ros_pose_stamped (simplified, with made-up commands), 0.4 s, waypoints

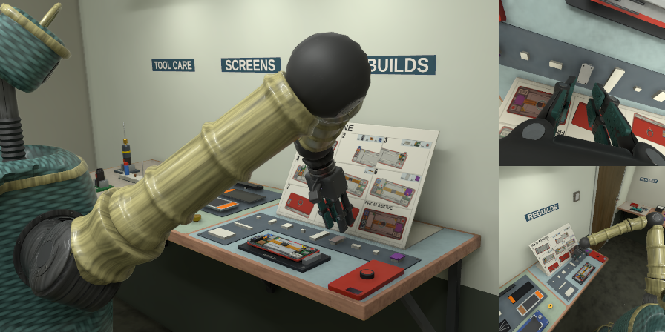R 724 -221 60, 39 3 -92, -7 100 0, 30. Camera -222 -1063 494, 61 76 -23, 77 -63 -4
pose: {position: {x: 0.7245, y: -0.2209, z: 0.0596}, orientation: {x: -0.032, y: 0.979, z: 0.007, w: 0.202}}
gripper: {position: 0.0303}

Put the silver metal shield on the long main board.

pose: {position: {x: 0.7331, y: -0.2230, z: 0.0499}, orientation: {x: -0.031, y: 0.978, z: 0.006, w: 0.207}}
